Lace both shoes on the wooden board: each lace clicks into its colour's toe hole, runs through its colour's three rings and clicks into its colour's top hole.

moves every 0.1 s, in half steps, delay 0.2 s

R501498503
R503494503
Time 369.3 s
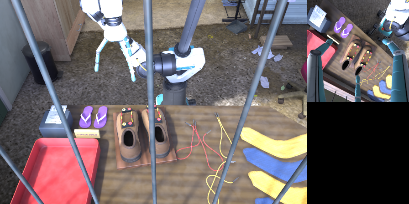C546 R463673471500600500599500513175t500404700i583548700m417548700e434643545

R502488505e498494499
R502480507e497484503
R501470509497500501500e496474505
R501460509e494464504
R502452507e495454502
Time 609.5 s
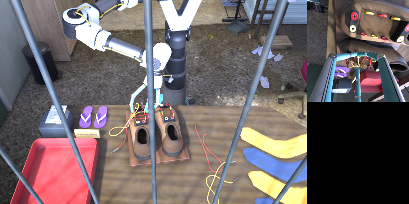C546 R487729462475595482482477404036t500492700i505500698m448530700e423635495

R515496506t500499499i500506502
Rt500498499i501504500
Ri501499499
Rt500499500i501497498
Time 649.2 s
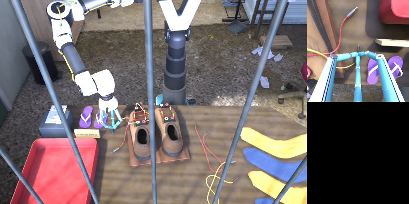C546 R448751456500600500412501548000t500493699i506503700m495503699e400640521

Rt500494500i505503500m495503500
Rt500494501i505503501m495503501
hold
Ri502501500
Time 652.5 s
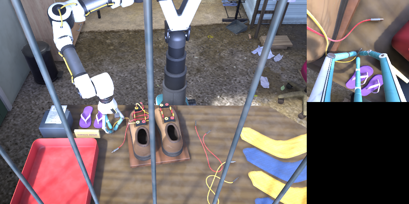C546 R447752453500600500401500488010t500489700i510506699m490506699e401641520

Ri496497500m504497500
Ri496497500m504497500
Ri495497500m504497500
Ri495497500
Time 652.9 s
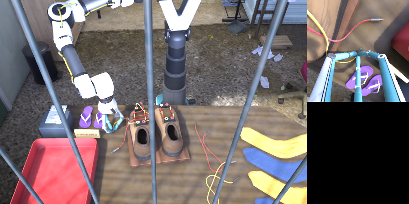C546 R447752453500600500401500488006t500489700i508505700m494504700e401641520

Rt500505499i495497498m504497498
Rt500509497i491494495m509494495
Rt500508497
Rt500508497i491494496m509494496
hold
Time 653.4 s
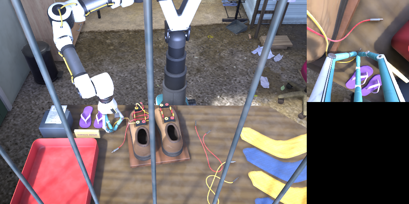C546 R447753453500600500401500488001t500490699i505504699m496503699e401641520

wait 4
R500494504
R500482504
R501468503
R504456501e496482505
R504456501e495484507
hold
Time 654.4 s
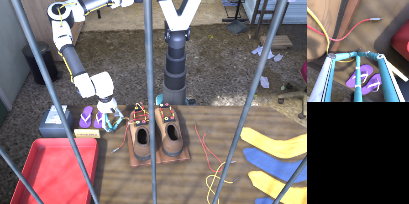C546 R446750454500600500401500488001t500491699i505503699m496503699e400640521

hold
hold
hold
R502476501
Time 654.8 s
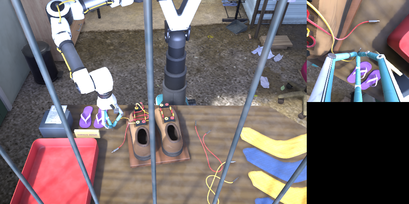C546 R447746454500600500401500488000t500491699i505503699m496503699e400638522

R505452498500502500500
R511422489500506500500
R519400479500508500500
R525386473502510501500
